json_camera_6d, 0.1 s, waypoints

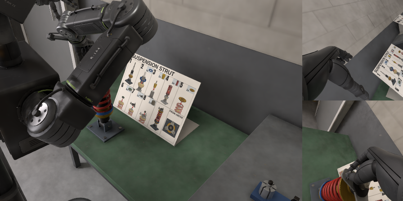R -266 -159 1005, 0 81 59, 8 -59 80, 0, tips 13 31 104, 14 46 105, 6 37 54, -8 34 49, -18 34 44. L -378 -395 1160, 58 70 42, -81 54 24, 81, tips 13 10 103, 18 -89 104, 3 -90 105, -11 -90 102, -24 -88 86. Base. Camera 835, 0 -80 -59
{"right": {"position": [-0.266, -0.159, 1.005], "rotation": [-0.997, -0.049, 0.063, 0.080, -0.591, 0.803], "gripper": 0.000, "thumb": [0.013, 0.031, 0.104], "index": [0.014, 0.046, 0.105], "middle": [0.006, 0.037, 0.054], "ring": [-0.008, 0.034, 0.049], "little": [-0.018, 0.034, 0.044]}, "left": {"position": [-0.378, -0.395, 1.160], "rotation": [0.057, 0.475, -0.878, -0.811, 0.535, 0.237], "gripper": 0.081, "thumb": [0.013, 0.010, 0.103], "index": [0.018, -0.089, 0.104], "middle": [0.003, -0.090, 0.105], "ring": [-0.011, -0.090, 0.102], "little": [-0.024, -0.088, 0.086]}, "base": [0.000, 0.000, 0.000]}

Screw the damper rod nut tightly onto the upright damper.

{"right": {"position": [-0.265, -0.162, 1.008], "rotation": [-0.987, -0.099, 0.128, 0.162, -0.583, 0.796], "gripper": 0.000, "thumb": [0.014, 0.043, 0.100], "index": [0.016, 0.035, 0.101], "middle": [0.006, 0.038, 0.053], "ring": [-0.008, 0.035, 0.048], "little": [-0.018, 0.033, 0.044]}, "left": {"position": [-0.378, -0.395, 1.160], "rotation": [0.057, 0.477, -0.877, -0.811, 0.535, 0.238], "gripper": 0.081, "thumb": [0.013, 0.010, 0.103], "index": [0.018, -0.089, 0.104], "middle": [0.003, -0.090, 0.105], "ring": [-0.011, -0.090, 0.102], "little": [-0.024, -0.088, 0.086]}, "base": [0.000, 0.000, 0.000]}
